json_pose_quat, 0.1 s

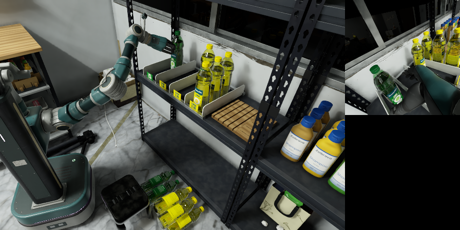R 299 -773 870, 63 -48 -61, -62 -79 -2, 91, tips 15 -6 124, 21 100 126, 4 100 126, -13 101 122, -28 100 105. Base. Camera -889 -469 1360, 74 -22 -64, -27 -96 1
{"arm": {"position": [0.299, -0.773, 0.870], "rotation": [0.136, 0.846, -0.296, 0.423], "gripper": 0.091, "thumb": [0.015, -0.006, 0.124], "index": [0.021, 0.100, 0.126], "middle": [0.004, 0.100, 0.126], "ring": [-0.013, 0.101, 0.122], "little": [-0.028, 0.100, 0.105]}, "base": [0.000, 0.000, 0.000]}

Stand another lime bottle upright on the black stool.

{"arm": {"position": [0.272, -0.722, 0.851], "rotation": [0.114, 0.844, -0.339, 0.399], "index": [0.021, 0.099, 0.126], "little": [-0.027, 0.100, 0.105]}}
